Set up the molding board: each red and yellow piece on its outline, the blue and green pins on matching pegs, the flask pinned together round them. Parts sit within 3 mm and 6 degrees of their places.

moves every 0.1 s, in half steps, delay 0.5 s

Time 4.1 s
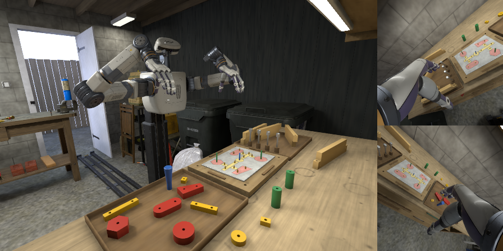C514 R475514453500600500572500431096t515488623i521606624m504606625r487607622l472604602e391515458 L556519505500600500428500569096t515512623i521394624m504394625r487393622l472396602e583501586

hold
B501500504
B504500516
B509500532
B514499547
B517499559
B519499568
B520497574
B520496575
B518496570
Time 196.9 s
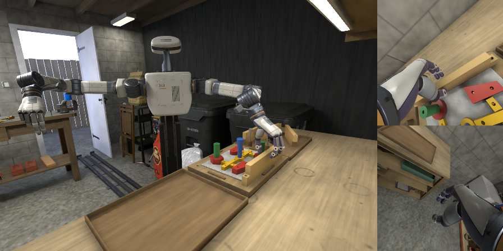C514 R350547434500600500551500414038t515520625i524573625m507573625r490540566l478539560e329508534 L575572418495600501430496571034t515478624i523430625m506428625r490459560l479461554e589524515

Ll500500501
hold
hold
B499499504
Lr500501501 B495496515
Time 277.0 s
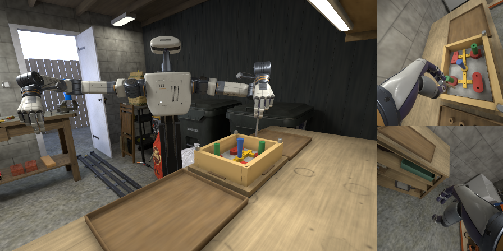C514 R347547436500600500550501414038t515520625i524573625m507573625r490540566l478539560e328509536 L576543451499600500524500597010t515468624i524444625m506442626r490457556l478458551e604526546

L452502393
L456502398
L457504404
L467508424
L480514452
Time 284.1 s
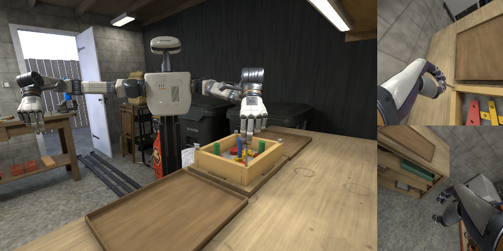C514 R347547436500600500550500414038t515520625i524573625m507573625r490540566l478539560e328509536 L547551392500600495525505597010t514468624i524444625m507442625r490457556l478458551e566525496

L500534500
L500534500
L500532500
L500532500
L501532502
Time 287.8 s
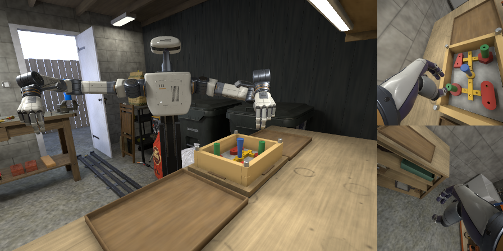C514 R347547436500600500550500414038t515520625i524573625m507573625r490540566l478539560e328509536 L576551444501600497520502598030t515476625i524431626m506431626r490460566l479461560e603530543

L539492568502498499500
L526496547502498499500
L513498523
hold
hold
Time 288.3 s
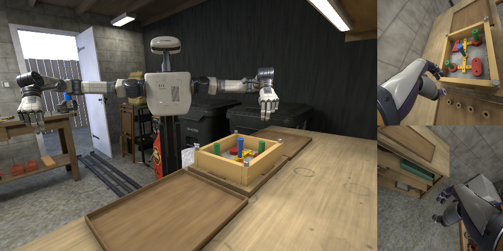C514 R347547436500600500550500414038t515520625i524573625m507573625r490540566l478539560e328509536 L590548469500600499519501598030t515476625i524431626m506431626r490460566l479461560e608517572

hold
hold
hold
hold
hold
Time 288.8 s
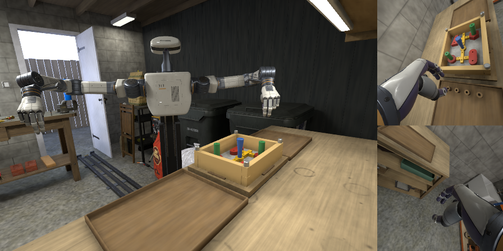C514 R347547436500600500550500414038t515520625i524573625m507573625r490540566l478539560e328509536 L596547480500600499518501598030t515476625i524431626m506431626r490460566l479461560e607508585

hold
hold
hold
hold
hold
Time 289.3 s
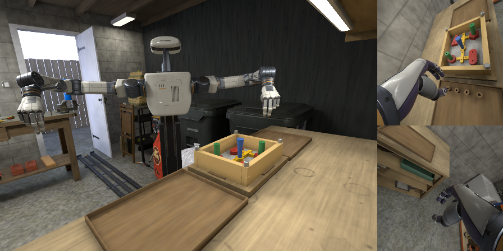C514 R347547436500600500550500414038t515520625i524573625m507573625r490540566l478539560e328509536 L596547480500600500517500598030t515476625i524431626m506431626r490460566l479461560e607508585

hold
hold
hold
hold
hold
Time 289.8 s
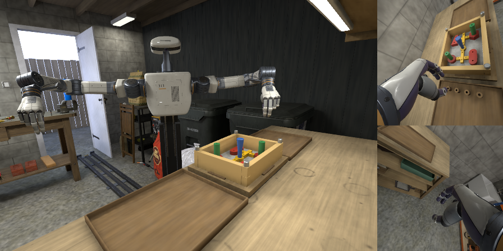C514 R347547436500600500550500414038t515520625i524573625m507573625r490540566l478539560e328509536 L596547480500600500517500598030t515476625i524431626m506431626r490460566l479461560e607508585

done
